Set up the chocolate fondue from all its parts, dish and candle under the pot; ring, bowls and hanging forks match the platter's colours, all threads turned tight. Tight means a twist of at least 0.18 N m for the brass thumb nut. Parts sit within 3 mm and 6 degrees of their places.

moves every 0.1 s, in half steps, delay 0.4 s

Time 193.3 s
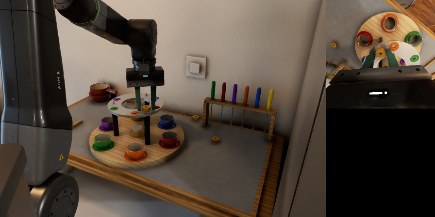C525 R490589435500600500406500466033e453485364

R497500499500388500500
R499500498500390500500
R499498498500390500500
R499498498498388501500
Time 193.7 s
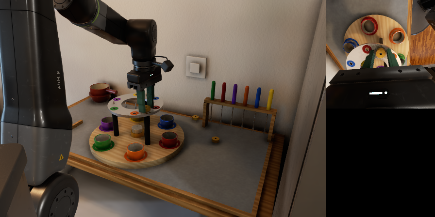C525 R490589435501600500454501411033e453485364

R499500498497388499500
R500500500499390498500
R497498499500390500500
R499498498500388500500
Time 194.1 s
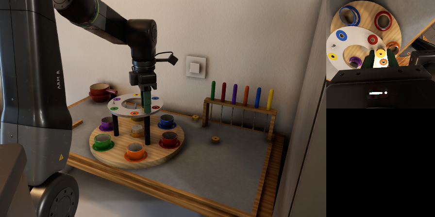C525 R490589435500600500547500411033e453485364

R499500498500388500500
R499500498500390500500
R497498499499390498500
R497498499499388498500
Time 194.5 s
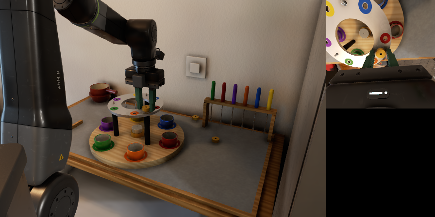C525 R490589435500600500594500467033e453485364

R499500498498388501500
R500500500498388501500
R500498500500388500500
R499498498500398500500
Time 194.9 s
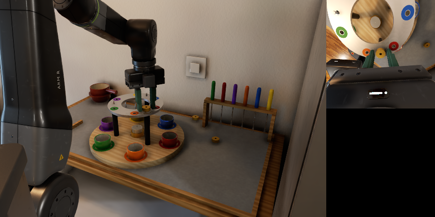C525 R490589435501600501581499559033e453484363

R499498496500438500500
R497500499502478499500
hold
R499498498
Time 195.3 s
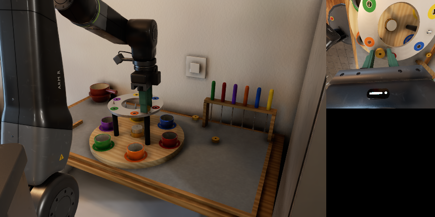C525 R490589435500600500520500598033e453485364

R499498498500500500483
hold
hold
hold
hold
